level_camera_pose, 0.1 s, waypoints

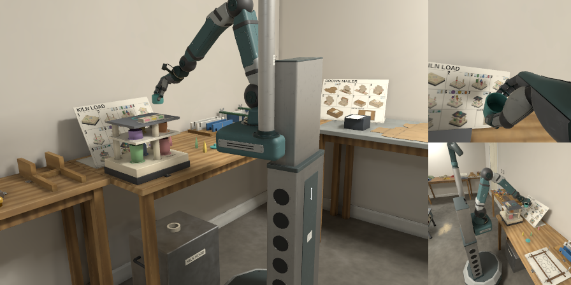R -272 229 1752, -51 86 -5, -33 -15 93, 47, tips 15 15 125, 21 77 125, 4 76 125. Base. Camera 1326, -1 25 97, 100 3 0
R432557688449586495467485593047t500500500i500500500m500500500 B500500500

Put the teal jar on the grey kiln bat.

R426555669450586487454486588033t500509499i501495499m500496499
